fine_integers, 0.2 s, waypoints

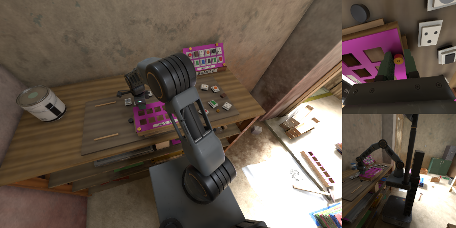R 521 161 77, 0 0 -100, 100 -6 0, 24. Base. Camera 9 145 677, 55 -17 -82, -30 -96 0
52094,16051,7697,22847,21524,-27,2361,0,0,0

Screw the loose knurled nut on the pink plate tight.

52085,16041,7710,22411,21974,-30,140,-4,0,4
